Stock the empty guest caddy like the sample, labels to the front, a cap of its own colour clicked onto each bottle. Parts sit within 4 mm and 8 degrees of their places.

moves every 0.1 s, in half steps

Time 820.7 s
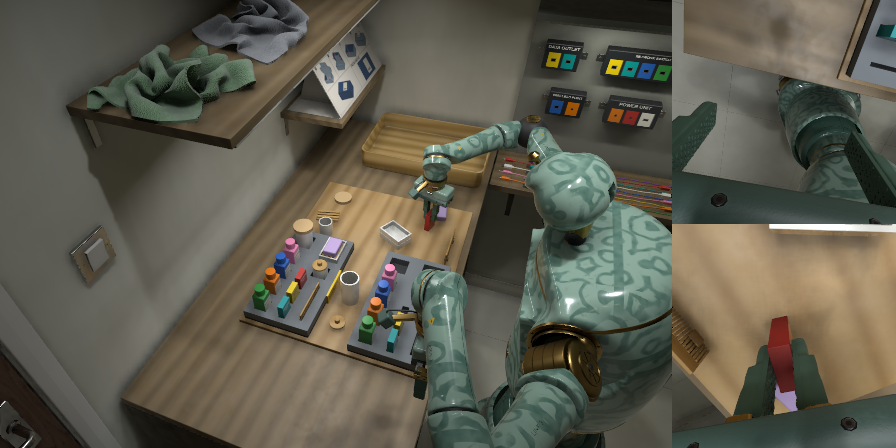C542 R564751530500600500420500560015e634689551 L539709375500600501536500593110e543669304

R500496497
R496478485
R491458469500498500500
R483442442500494500500
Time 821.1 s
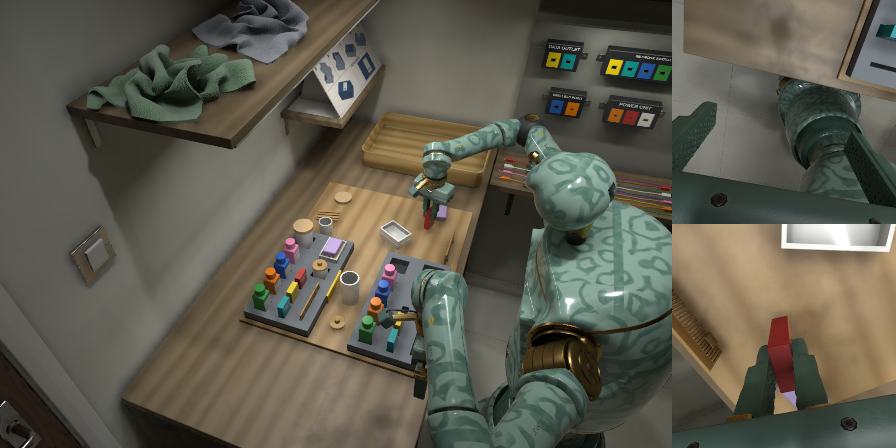C542 R563745526500600500419500559015e632688551 L539709375500600500536500593110e543669304

R474438419500492500500
R468456401500492500500
R464482390500490500500
R464496386500490500500
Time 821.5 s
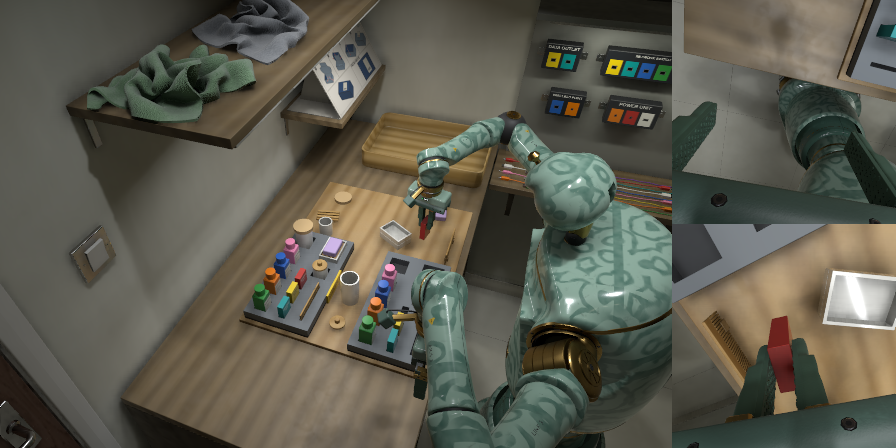C542 R556737504500600501415500553015e617684548 L539709375500600500536500593110e543669304

R464500383498490501500e400490464
R464500383498490501500e401490456
R462498384498488501500e402496447
R463500382498488501500e401504436
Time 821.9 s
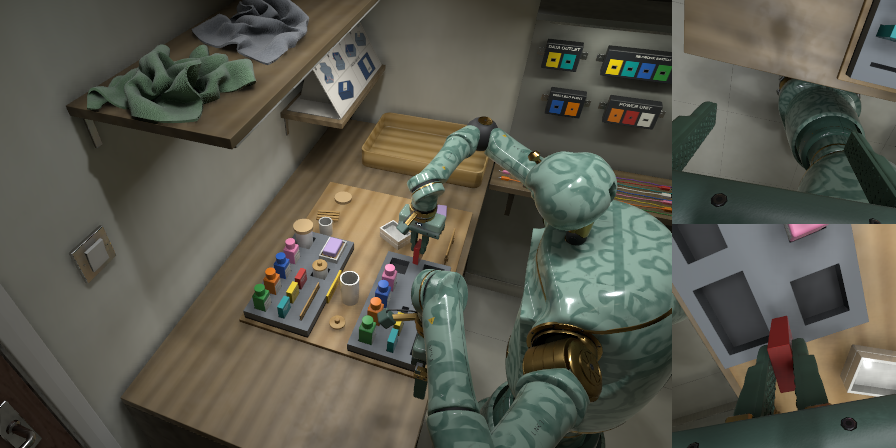C542 R548737479500600501411500546015e595682539 L539709375500600500536500593110e543669304

R464500383497490500500
R462500384497490500500
R464500386498490501500
R467506394500490503500
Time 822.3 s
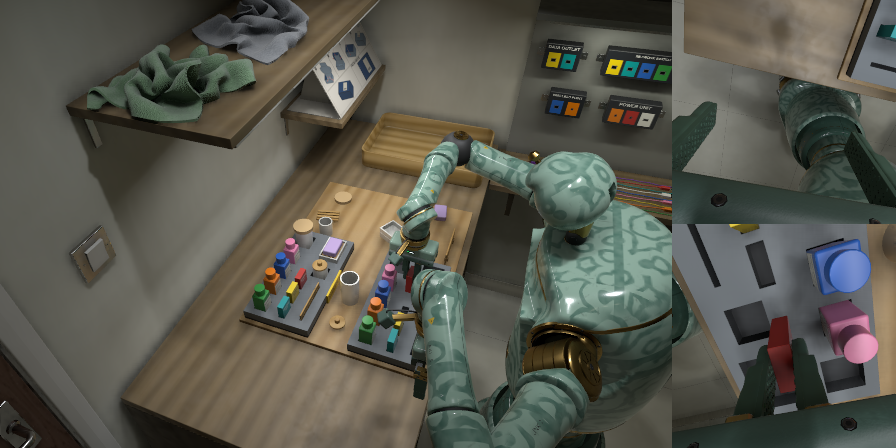C542 R542737458501600501409500540015e575682521 L539709375500600500536500593110e543669304

R471514408498492501500
R478518433498494501500
R485518458498496501500
R492512481
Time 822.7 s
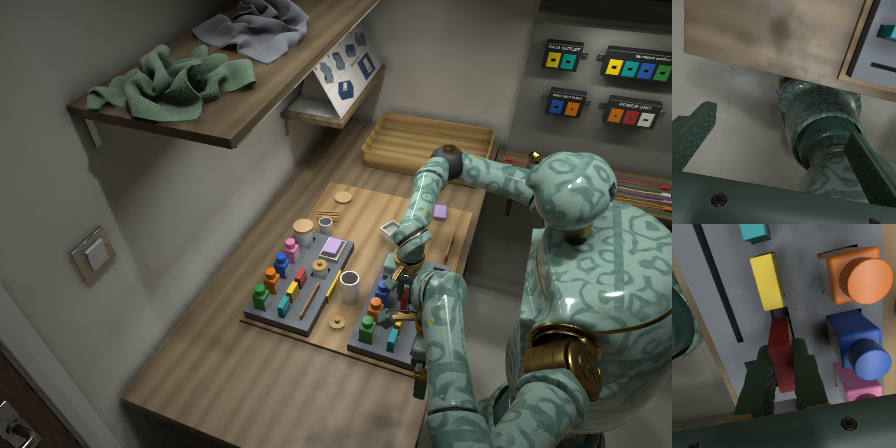C542 R537741442501600501407500536015e567684508 L539709375500600500536500593110e543669304

hold
hold
hold
R500502500
R500504497
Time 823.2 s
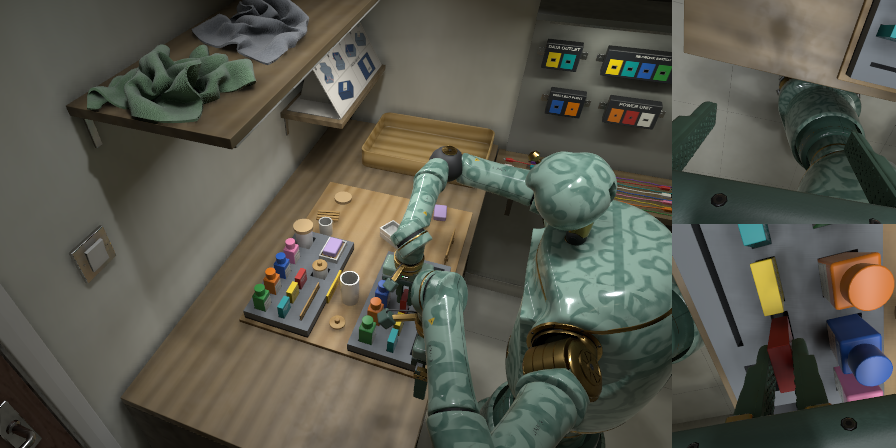C542 R537741442500600500407500536015e566685508 L539709375500600501536500593110e543669304

R500508497501500502500
R502510499
R503510500
R501508502
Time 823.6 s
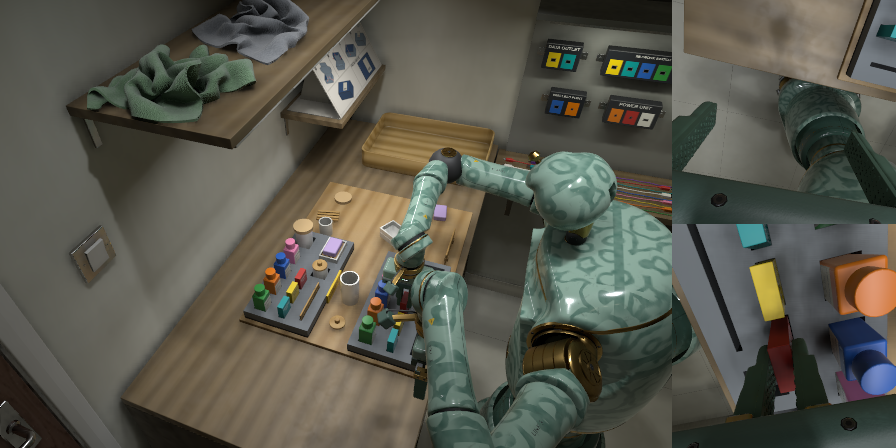C542 R537743441499600501407499536015e566686507 L539709375500600501536500593110e543669304

R500508500
R500510500
R500510500
R501510502
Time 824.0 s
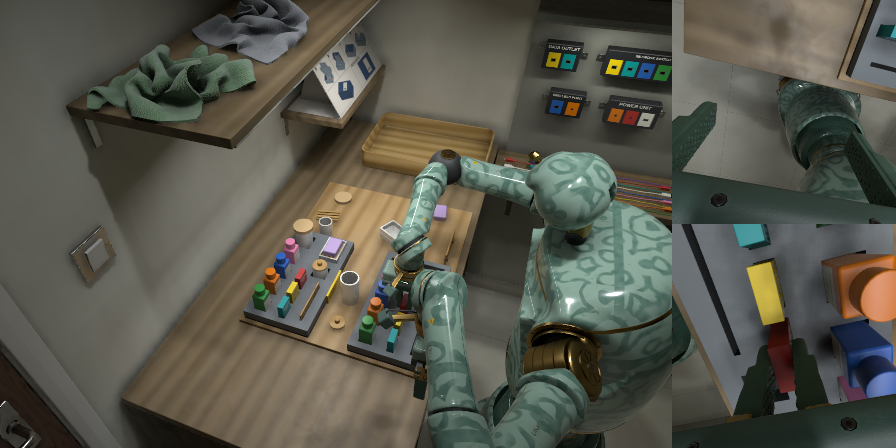C542 R537746441500600501407499536015e566687507 L539709375500600501536500593110e543669304

R503508500
R502508499
R502510499
R500510500
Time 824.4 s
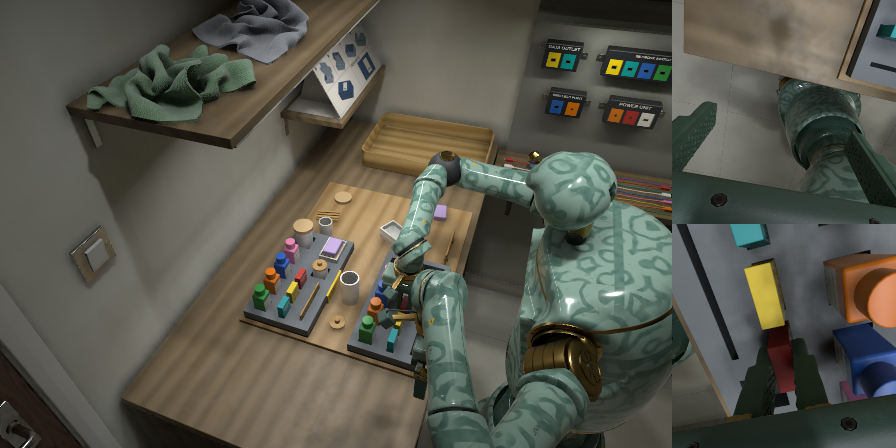C542 R537748441499600501407499536015e566689507 L539709375500600501536500593110e543669304

R501506502
hold
hold
R502502499502500499511
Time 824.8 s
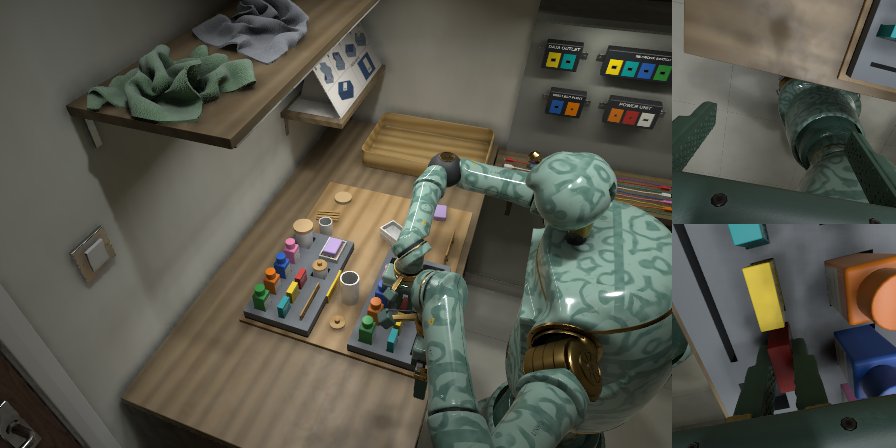C542 R537749442499600501407499536015e566689507 L539709375500600501536500593110e543669304

hold
hold
hold
hold
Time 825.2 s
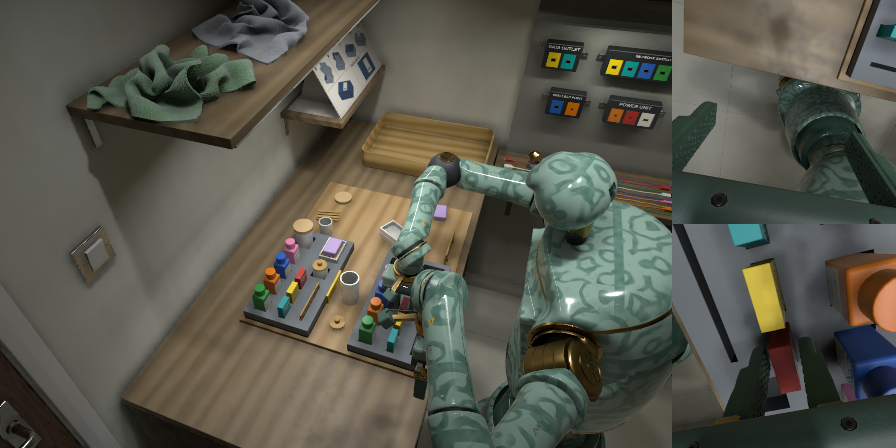C542 R537749441500600501407499536026e566689507 L539709375500600501536500593110e543669304

hold
R501486502
R501464504498500501500
R508442517
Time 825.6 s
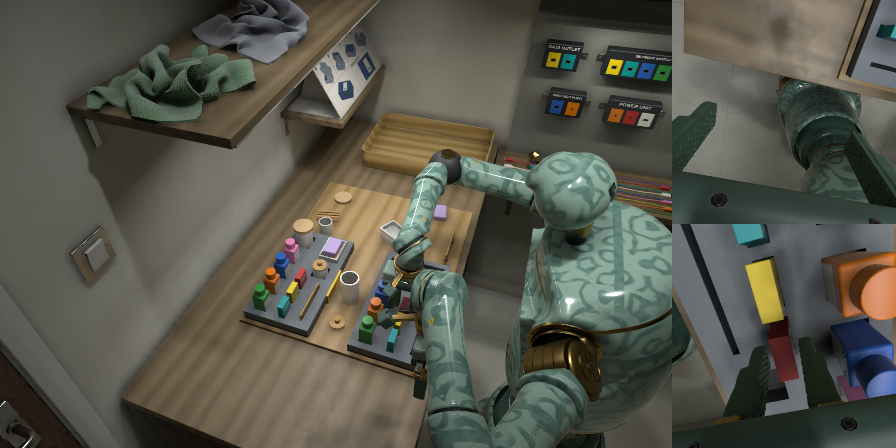C542 R537744442499600501407499536026e566687508 L539709375500600501536500593110e543669304

R521426537
R539436559
R553462580e555486579
R560484595499500498497
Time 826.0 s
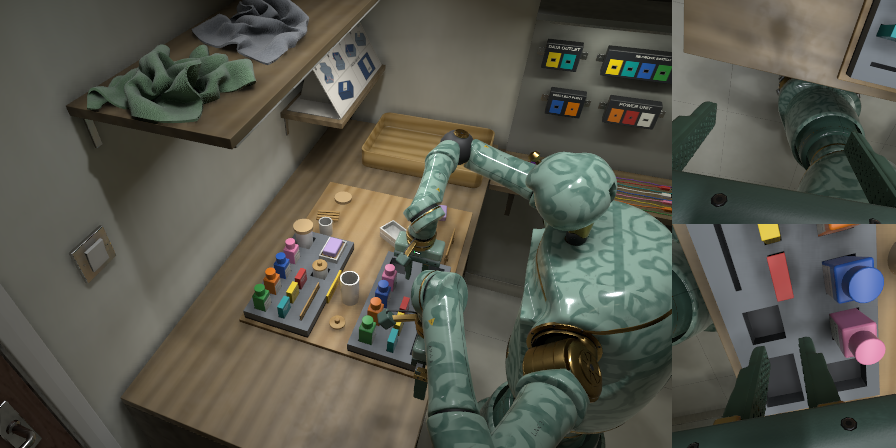C542 R544734454499600500407499536026e574680520 L539709375500600501536499593110e543669304

R566496603
R569500606
R570500605
R570504605
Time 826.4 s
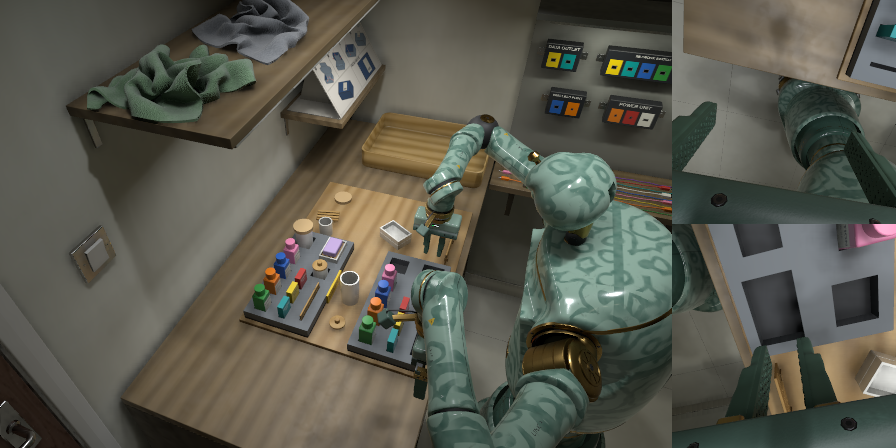C542 R560733478499600499407499536023e595680539 L539709375500600501536499593110e543669304

R570512605
R566526600
R560548593502500496500
R549556576
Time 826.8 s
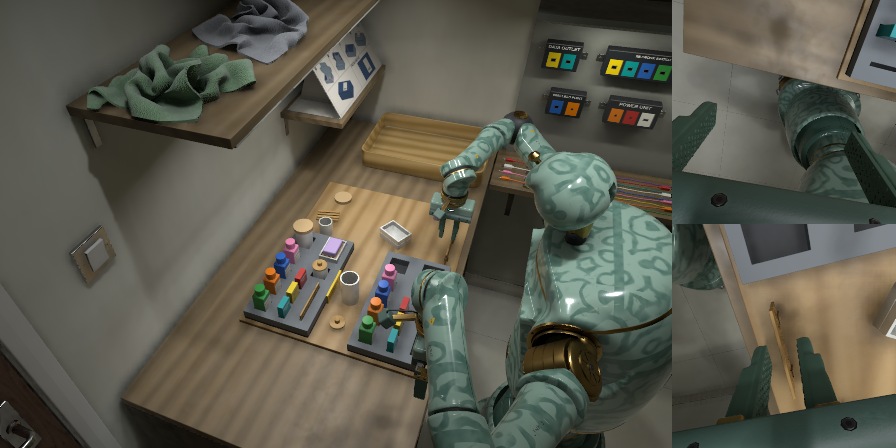C542 R572741499500600500407500536023e622684550 L539709375500600501536499593110e543669304

R535548551
R522532528
R510514513
hold
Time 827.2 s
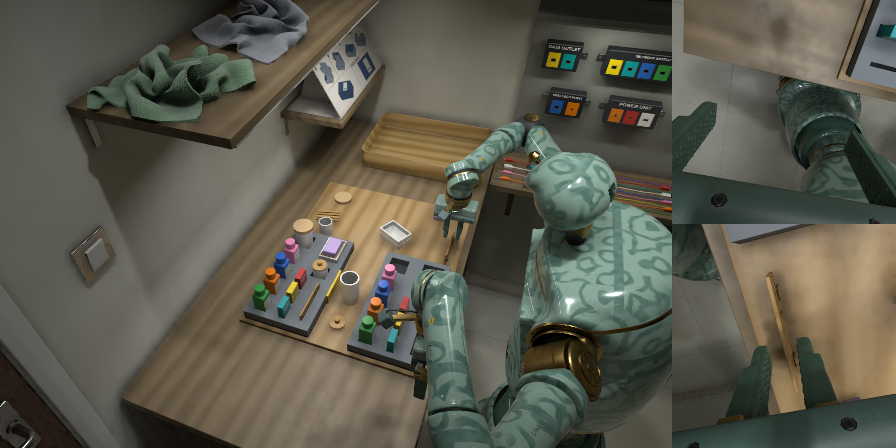C542 R576746505500600500407500536023e632688551 L539709375500600501536500593110e543669304

R500500500
hold
R500506500
R501516502
R503524500
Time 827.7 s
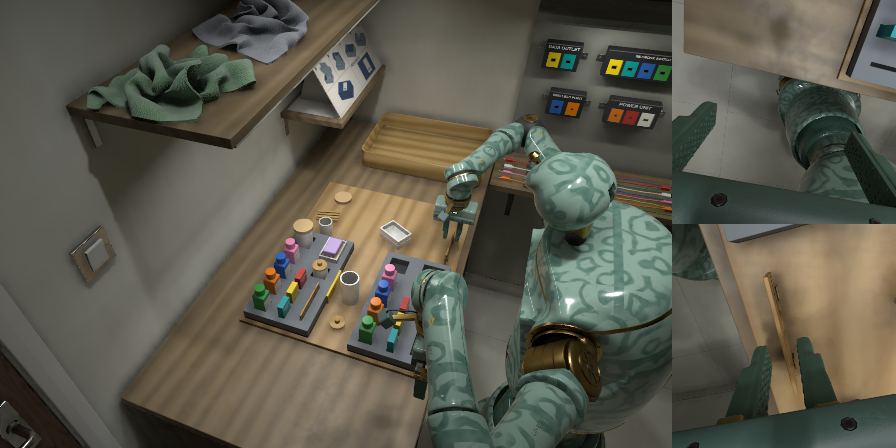C542 R576748505500600500407500536023e631689551 L539709375500600501536500593110e543669304

R503528500
R502526499
R500520500
R500512500
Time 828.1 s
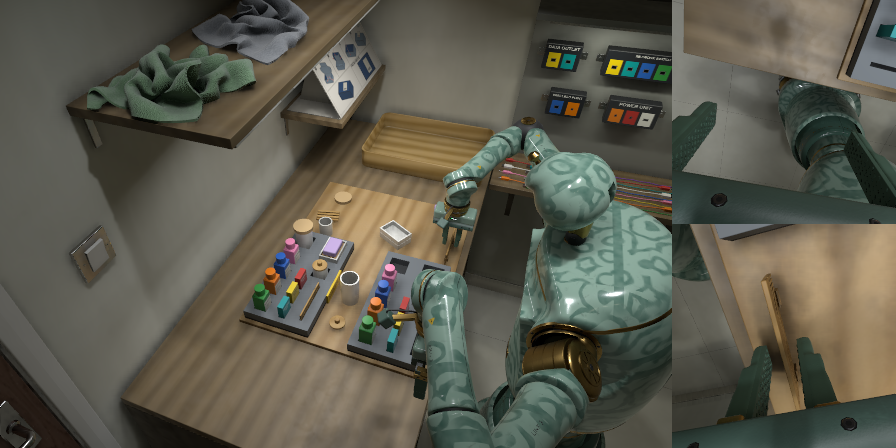C542 R576753505500600500407500536023e631691551 L539709375500600501536500593110e543669304

R500506500
R502502499501500502477
hold
hold
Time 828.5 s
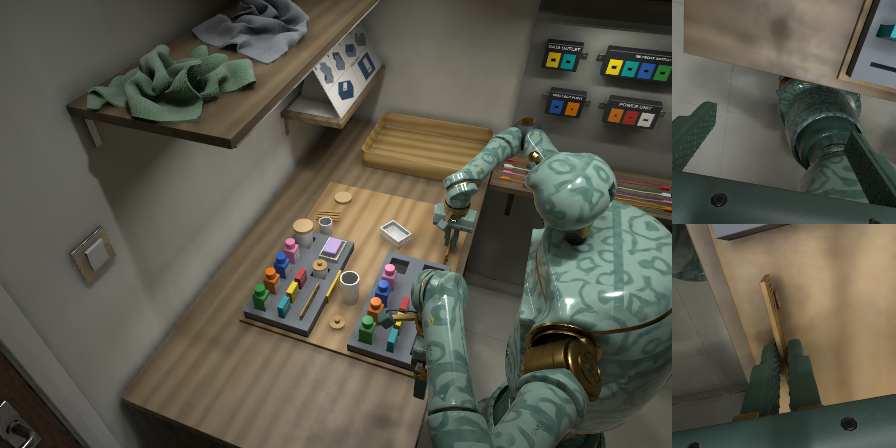C542 R576754505500600501407499536003e631691551 L539709375500600501536500593110e543669304

hold
R500488500
R500466500
R495446491
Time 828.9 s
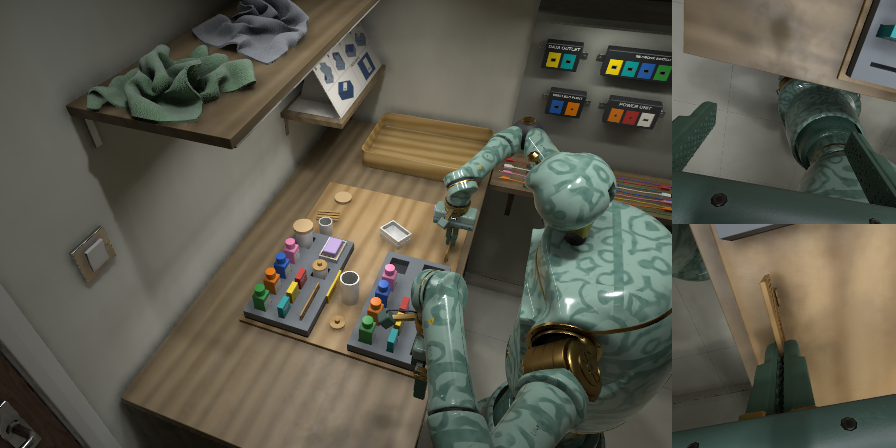C542 R576751505500600501407499536003e631690551 L539709375500600501536500593110e543669304

R489436476
R480448452
R469472425
R460492401e381488472
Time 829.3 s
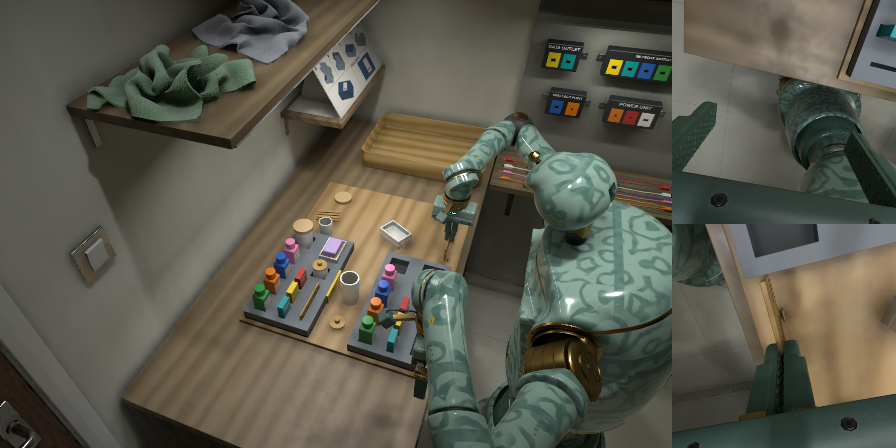C542 R572741495500600501407499536003e619686549 L539709375500600500536500593110e543669304

R455498388e367492454
R453500382e367500442
R451500380e373504427
R450500379497500502500
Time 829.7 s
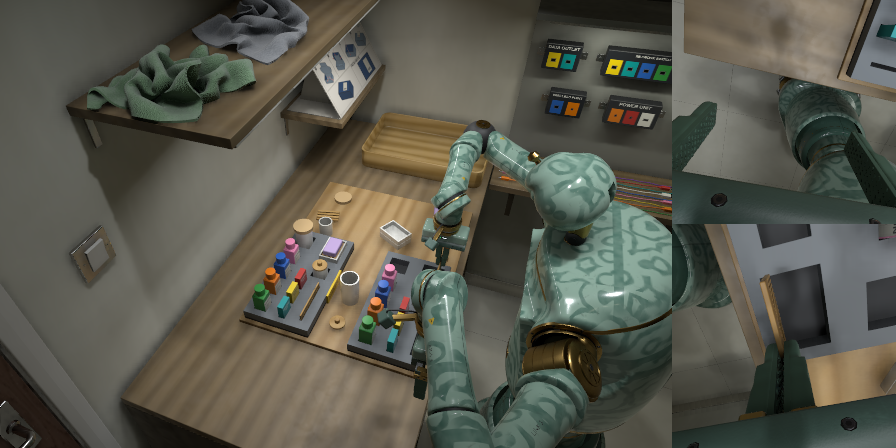C542 R562741471501600502407500536003e590685536 L539709375500600500536500593110e543669304

R450500379
R450500379
R451498380
R454502386
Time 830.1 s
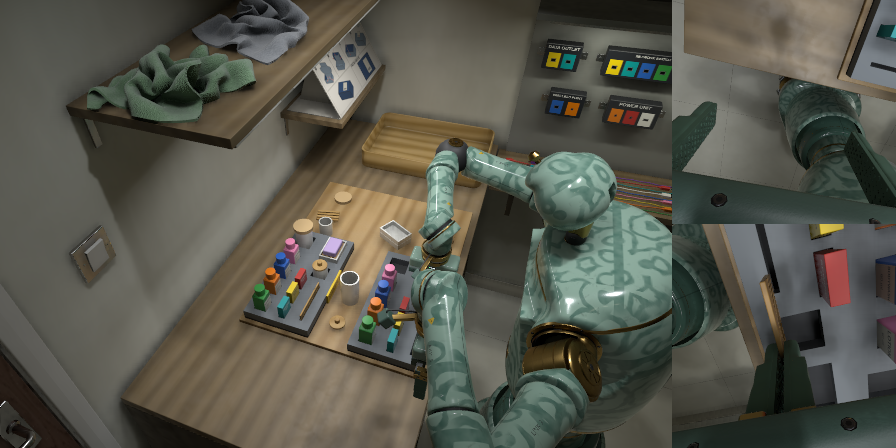C542 R552741445500600501407500536003e570685514 L539709375500600500536500593110e543669304

R457510394
R465516413
R474520441
R485516468
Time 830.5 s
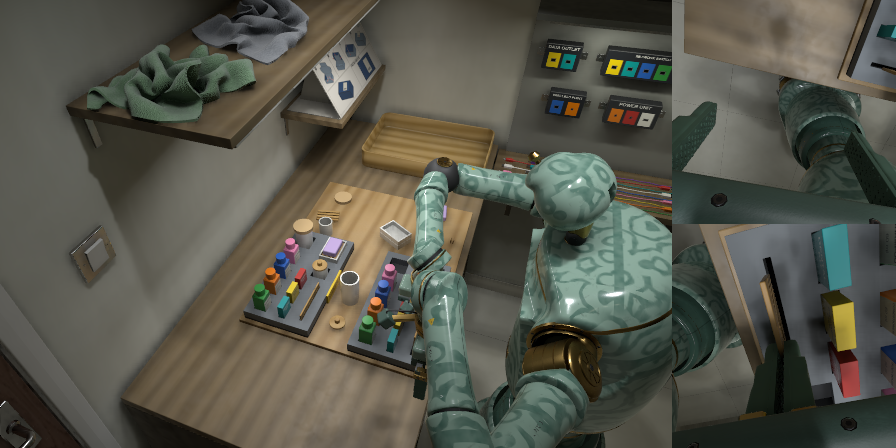C542 R545743426500600501407500536003e562687496 L539709375500600500536500593110e543669304

R493508488
hold
hold
hold
R501502502
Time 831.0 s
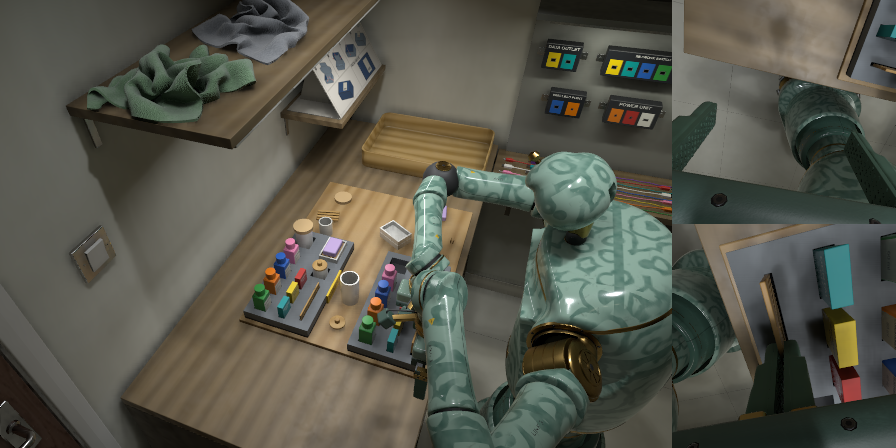C542 R544745425500600500407500536003e561688495 L539709375500600501536500593110e543669304

R501504502
R501508502502500499500
R501510502
R501510502
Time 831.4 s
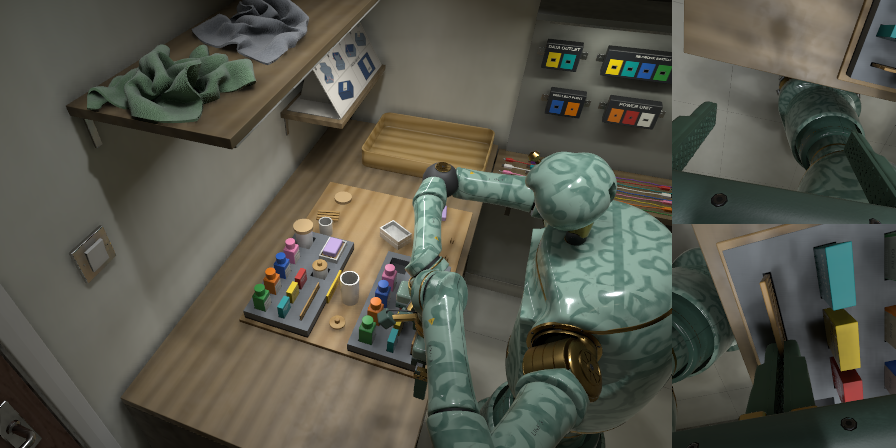C542 R544746425500600501407500536003e561688495 L539709375500600501536500593110e543669304

R500510500
R502510499
R502510499
R503510500
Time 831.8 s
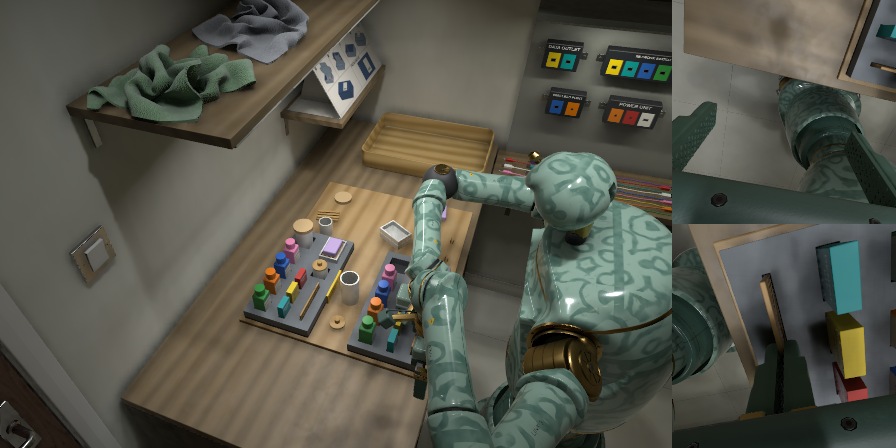C542 R544748425500600501407500536003e561690495 L539709375500600501536500593110e543669304

R501510502
R500510500
R500510500
R502510499
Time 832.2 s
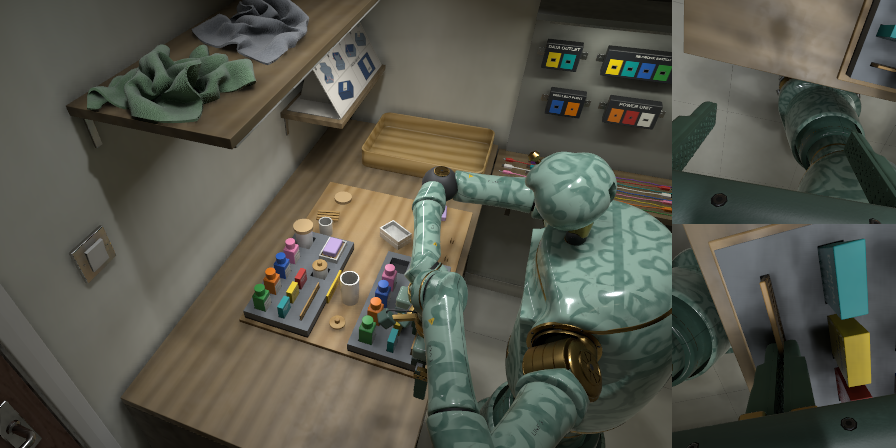C542 R544751425500600501407500536003e561691495 L539709375500600501536500593110e543669304

R503510500
R500508500
R500502500
R500500500
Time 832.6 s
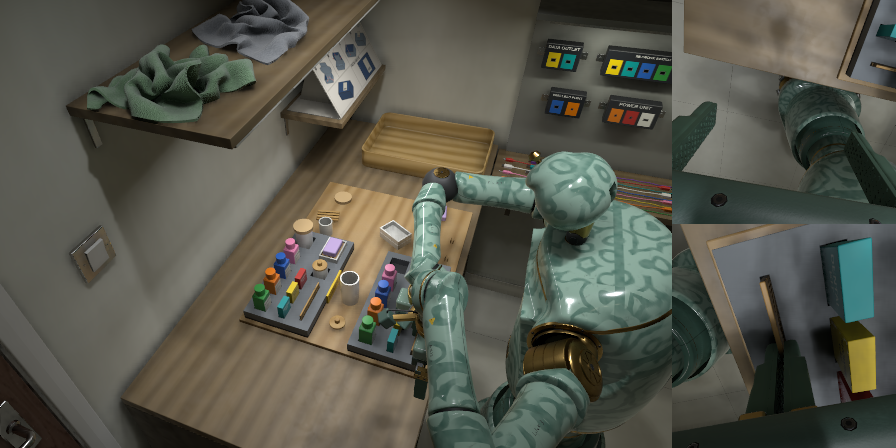C542 R544752425500600501407500536003e561692495 L539709375500600501536500593110e543669304

hold
hold
hold
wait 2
R500500500500500500512
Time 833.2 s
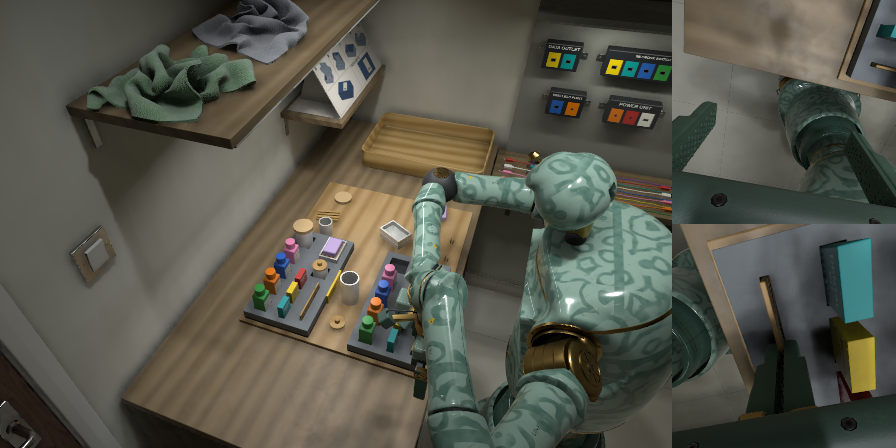C542 R544752425500600501407500536004e561692495 L539709375500600501536500593110e543669304

hold
hold
R503498500
R503486500
R500468503
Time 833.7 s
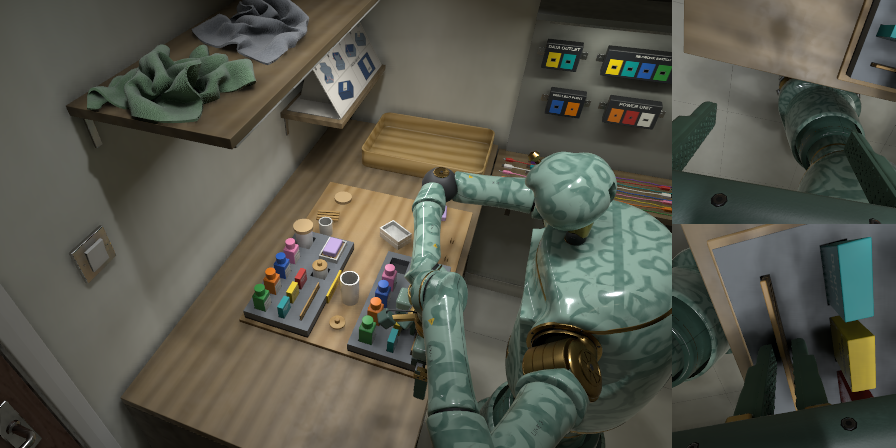C542 R544751425500600501407500536015e561691495 L539709375500600501536500593110e543669304

R497444512500496500503
R496422531500490500500
R496418557500482500509
R496434582500474500500
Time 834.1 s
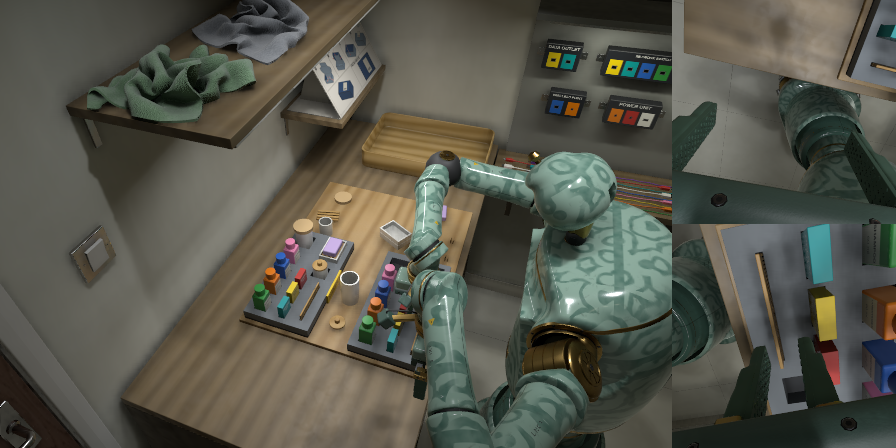C542 R543737432500600501404500529025e564681501 L539709375500600501536499593110e543669304

R494458602500468500508
R494482612502464499500
R493496617500462497508e557494585
R493500617500462497500
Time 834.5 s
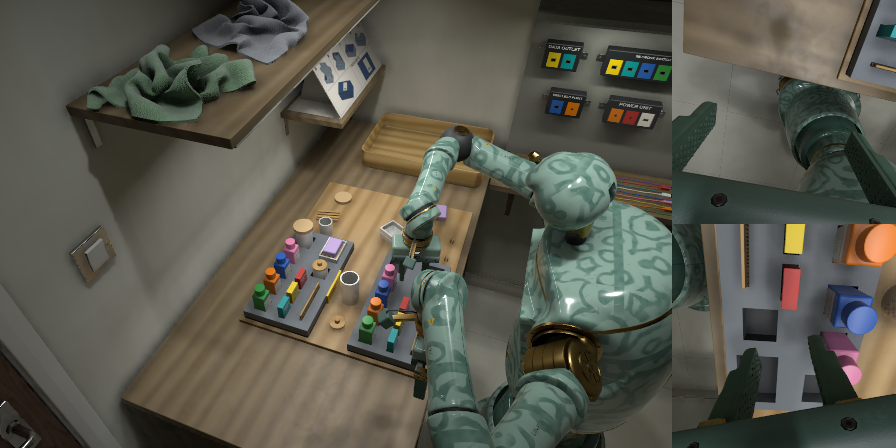C542 R541731455500600500400500503041e575676519 L539709375500600501536499593110e543669304

R493500620502462499508
R492500619502462499500
R493500617502462499508
R493500617500462500500
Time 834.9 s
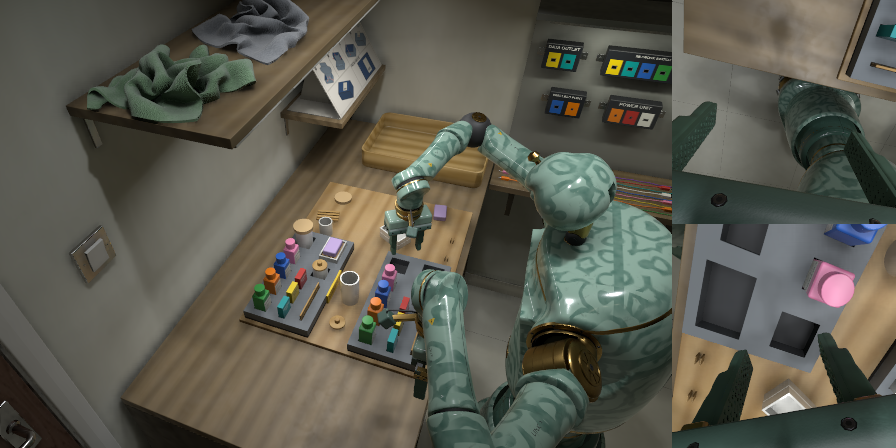C542 R539731480500600500403500475057e589674533 L539709375500600501536499593110e543669304

R493510617500462500508
R493526617502462499500
R494544612502464499506
R495560601502468499500
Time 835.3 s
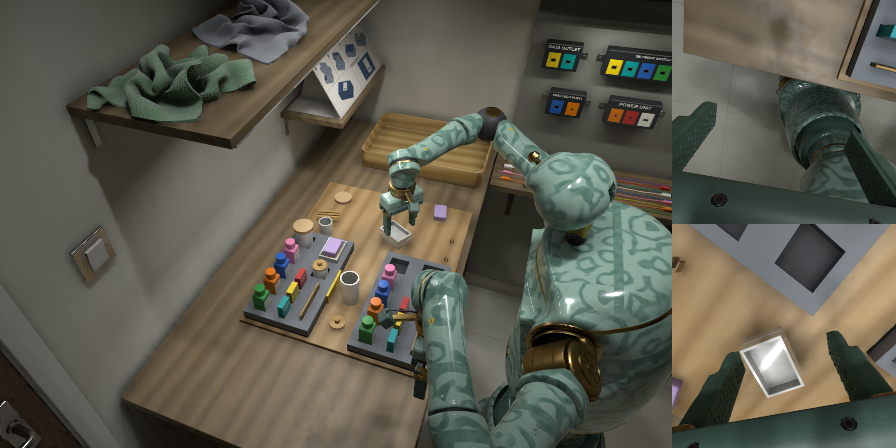C542 R538736505500600499414500449071e600676541 L539709375500600501536499593110e543669304

R498562581503474500503
R498550555503482500500
R499532531501490502500
hold
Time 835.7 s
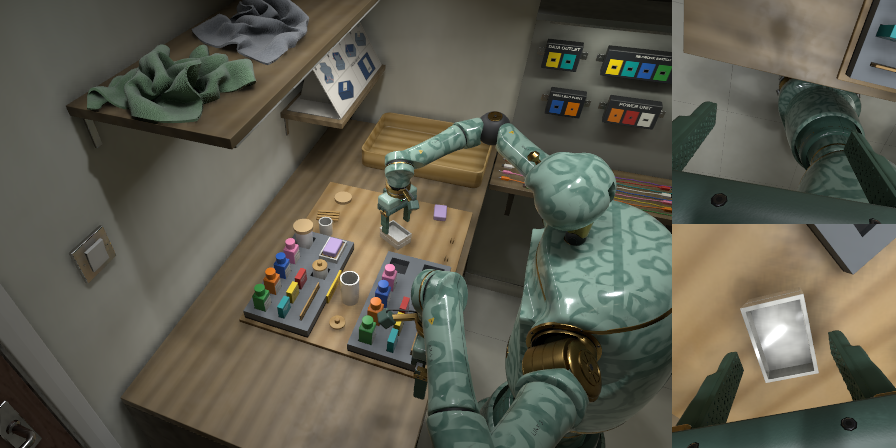C542 R537747518500600500422500438074e604681544 L539709375500600501536500593110e543669304

hold
hold
hold
hold
R499500498
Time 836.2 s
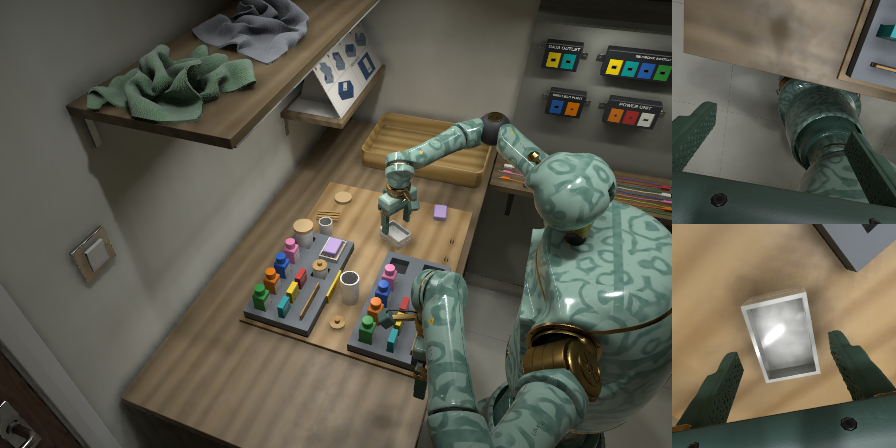C542 R537747518499600500422500438074e604681544 L539709375500600501536500593110e543669304

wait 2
R502498499
hold
R500500500
R500508500
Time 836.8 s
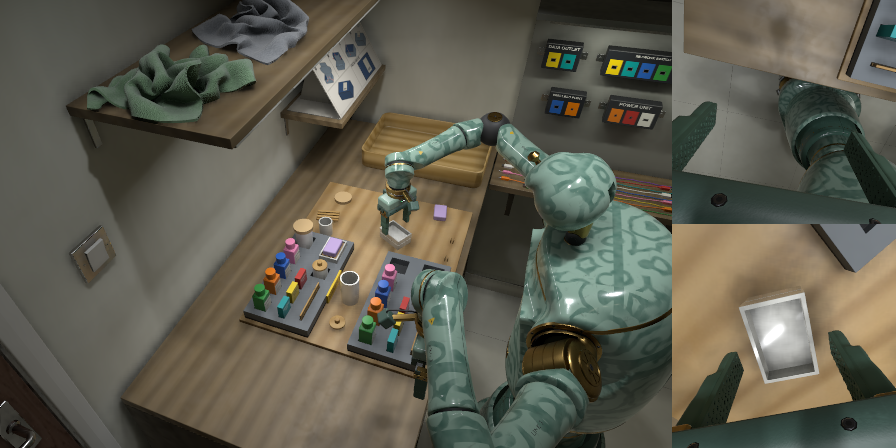C542 R537747518499600500422500438074e604681544 L539709375500600501536500593110e543669304

R502516499
R502522499
R503524500
R503520500
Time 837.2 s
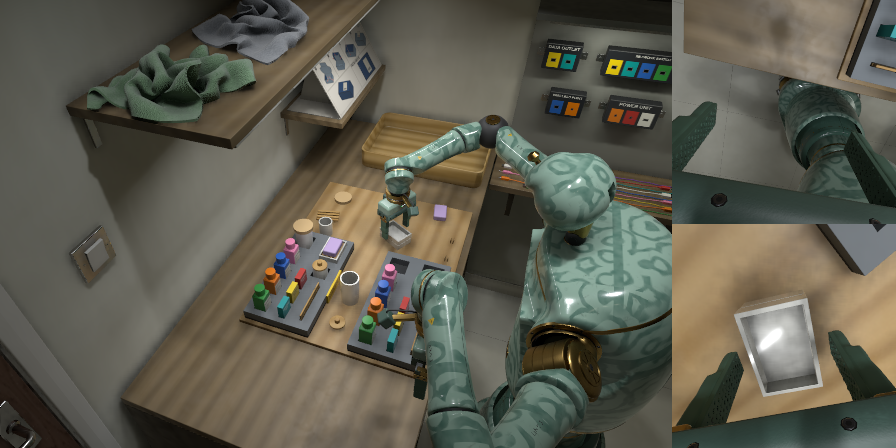C542 R537752518500600500422500438074e603683544 L539709375500600501536500593110e543669304

R500512500
R500506500
R500502500500500500478
hold
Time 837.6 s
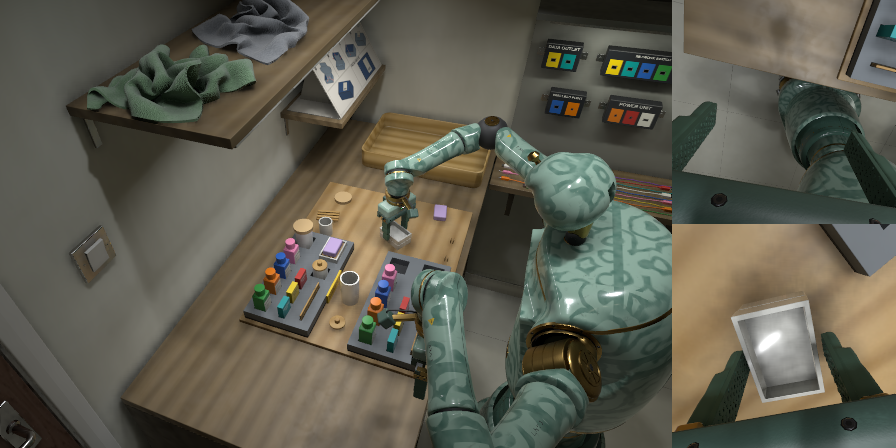C542 R537754518500600500422500438063e603684544 L539709375500600501536500593110e543669304

hold
hold
R502496496500502500500
R507480487500508500495
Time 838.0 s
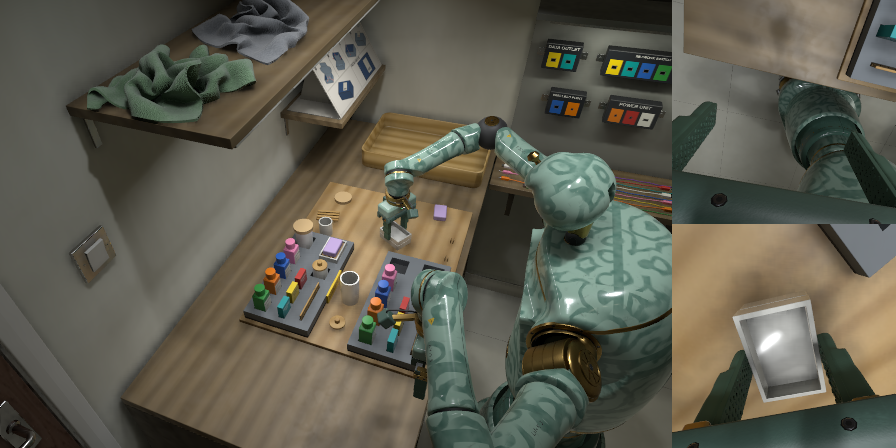C542 R537753517500600500421500439056e603684544 L539709375500600500536500593110e543669304

R512458473500518500500
R523436449500532500500
R531426427500546500500
R539444411500556500500
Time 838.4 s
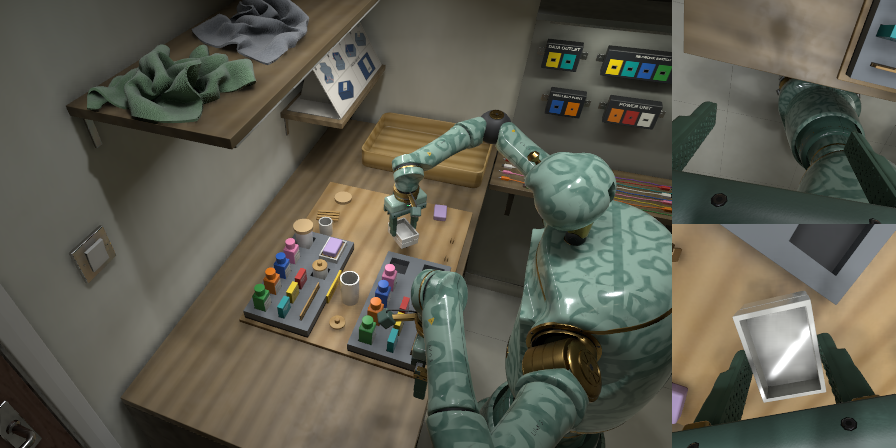C542 R542740505500600500407500462056e604679543 L539709375500600500536500593110e543669304

R546470400500564500500
R548488396498568501500
R548498396498566501500
R544512404498560501500
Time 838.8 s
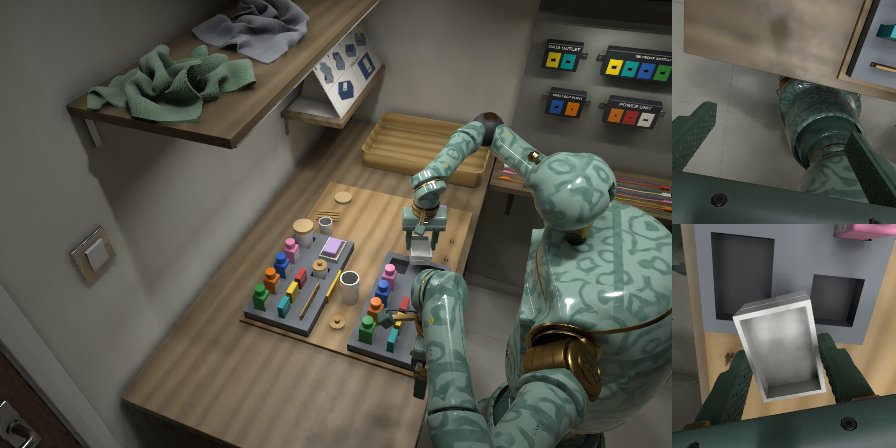C542 R551739486500600501400500504056e599680541 L539709375500600500536500593110e543669304

R538524416500554500500
R530528438499540498500
R519522460497524500500
R510512480498512501500
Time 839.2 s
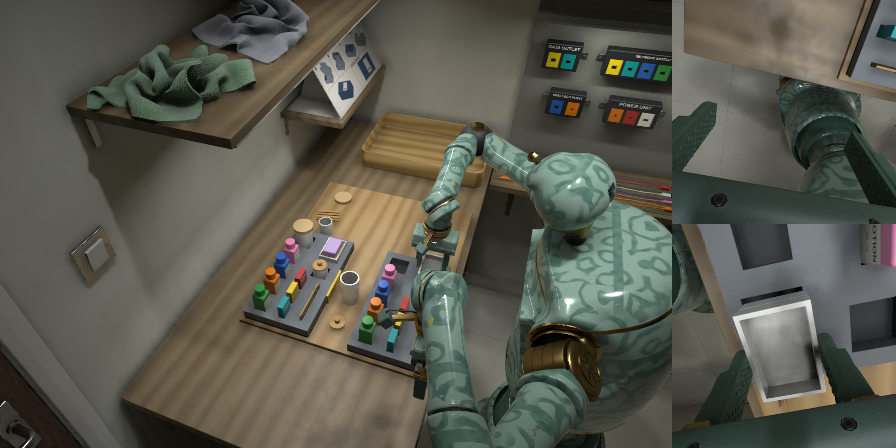C542 R558744472500600500406500535056e591685537 L539709375500600500536500593110e543669304

hold
hold
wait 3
R501498502
hold
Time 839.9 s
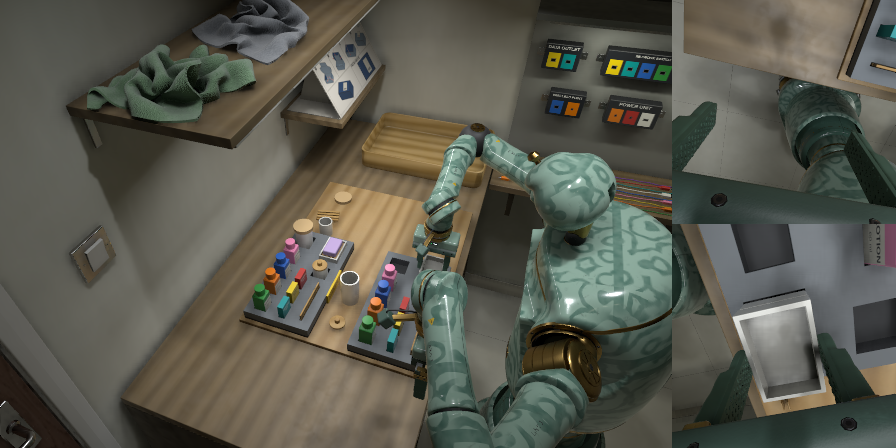C542 R558745472500600500407500535056e591686536 L539709375500600501536500593110e543669304

hold
hold
R501500502
R501504502499500498500
R503506500
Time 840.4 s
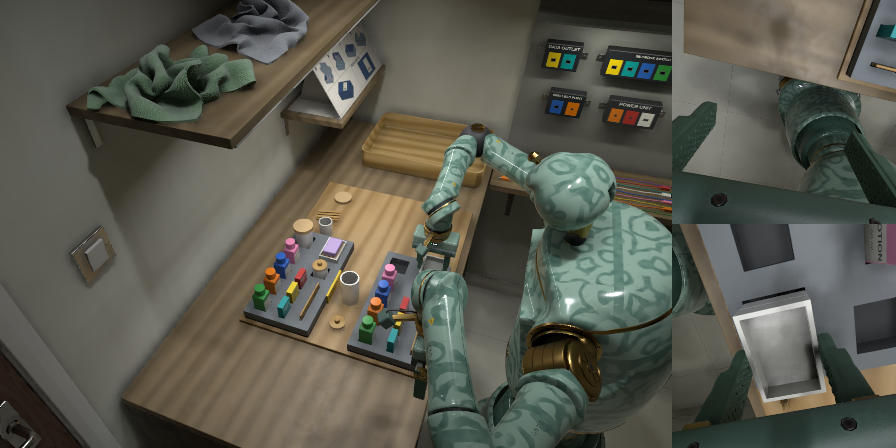C542 R558745472500600500406500535056e591686537 L539709375500600501536500593110e543669304

R503508500
R502508499
R500508500
R500510500
